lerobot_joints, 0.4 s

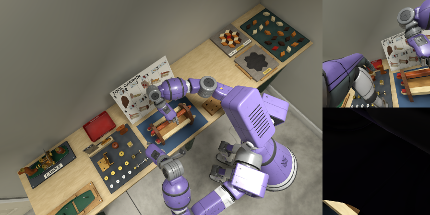R joints 126 5 -82 44 125 -114 -105, 519 -3 200, 0 0 -100, -92 40 0, 64, tips 15 -7 124, 17 101 125, 5 44 87, -10 40 66. L joints 112 61 -41 115 81 -91 41, 500 220 323, 11 -18 -98, -97 18 -15, 60, tips 15 4 124, 15 -98 125, 6 -43 74, -10 -40 66. Torso joints 387. Base. Camera 337 340 1349, 21 -30 -93, -91 -40 -8
{"right_j1.pos": 125.9, "right_j2.pos": 4.6, "right_j3.pos": -82.3, "right_j4.pos": 44.1, "right_j5.pos": 124.6, "right_j6.pos": -114.2, "right_j7.pos": -105.3, "right_grip.pos": 67, "right_thumb_x.pos": 14.9, "right_thumb_y.pos": -6.6, "right_thumb_z.pos": 124.5, "right_index_x.pos": 17.1, "right_index_y.pos": 101.2, "right_index_z.pos": 125.4, "right_middle_x.pos": 5.1, "right_middle_y.pos": 44.1, "right_middle_z.pos": 86.6, "right_ring_x.pos": -9.8, "right_ring_y.pos": 40.1, "right_ring_z.pos": 66.2, "left_j1.pos": 111.8, "left_j2.pos": 61.1, "left_j3.pos": -40.5, "left_j4.pos": 115.0, "left_j5.pos": 80.6, "left_j6.pos": -90.5, "left_j7.pos": 40.6, "left_grip.pos": 62, "left_thumb_x.pos": 15.2, "left_thumb_y.pos": 3.7, "left_thumb_z.pos": 124.2, "left_index_x.pos": 15.3, "left_index_y.pos": -98.1, "left_index_z.pos": 125.3, "left_middle_x.pos": 6.1, "left_middle_y.pos": -43.5, "left_middle_z.pos": 74.3, "left_ring_x.pos": -9.9, "left_ring_y.pos": -40.1, "left_ring_z.pos": 66.4, "t1.pos": 387.5, "forward.pos": 0.0, "left.pos": 0.0, "turn_left.pos": 0.0}

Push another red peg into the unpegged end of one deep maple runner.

{"right_j1.pos": 125.9, "right_j2.pos": 4.6, "right_j3.pos": -82.3, "right_j4.pos": 44.1, "right_j5.pos": 124.6, "right_j6.pos": -114.2, "right_j7.pos": -105.3, "right_grip.pos": 74, "right_thumb_x.pos": 14.8, "right_thumb_y.pos": -12.0, "right_thumb_z.pos": 123.6, "right_index_x.pos": 15.9, "right_index_y.pos": 105.9, "right_index_z.pos": 124.2, "right_middle_x.pos": 6.6, "right_middle_y.pos": 43.4, "right_middle_z.pos": 74.4, "right_ring_x.pos": -9.8, "right_ring_y.pos": 40.1, "right_ring_z.pos": 65.7, "left_j1.pos": 111.8, "left_j2.pos": 61.1, "left_j3.pos": -40.5, "left_j4.pos": 115.0, "left_j5.pos": 80.6, "left_j6.pos": -90.5, "left_j7.pos": 40.6, "left_grip.pos": 62, "left_thumb_x.pos": 15.6, "left_thumb_y.pos": 3.7, "left_thumb_z.pos": 124.0, "left_index_x.pos": 15.2, "left_index_y.pos": -98.1, "left_index_z.pos": 125.3, "left_middle_x.pos": 6.1, "left_middle_y.pos": -43.5, "left_middle_z.pos": 74.4, "left_ring_x.pos": -9.9, "left_ring_y.pos": -40.1, "left_ring_z.pos": 66.5, "t1.pos": 387.4, "forward.pos": 0.0, "left.pos": 0.1, "turn_left.pos": 0.0}
